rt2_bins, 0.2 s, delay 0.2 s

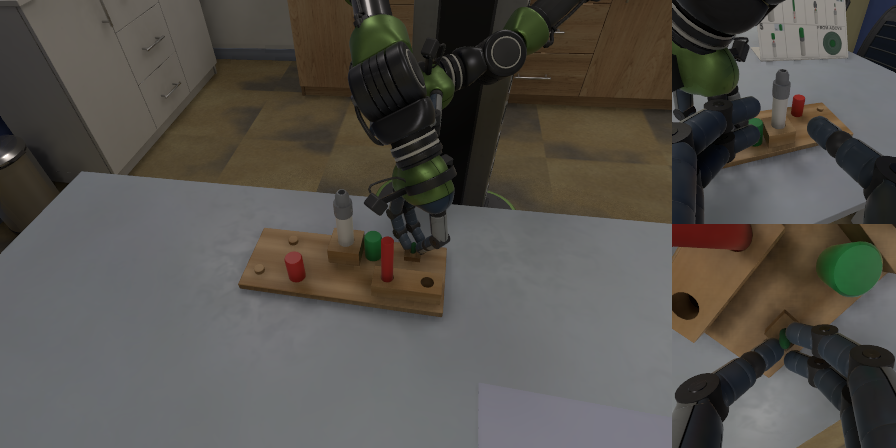R 552 80 42, 0 0 -100, -50 -87 0, 0, tips 0 -9 146, 12 10 147, -12 7 147. L 448 2 149, 97 -18 -16, -18 -98 0, 34, tips 0 26 145, 12 -25 147, -12 -25 147. Base. Camera 978 182 520, -62 -34 -71, -41 91 -8

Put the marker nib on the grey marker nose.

0 128 128 158 124 128 128 255 128 129 128 128 127 128 128 127 128 128 128 128 128 128 128 187 128 128 128 128 128 128 128 128 128 128 128 128
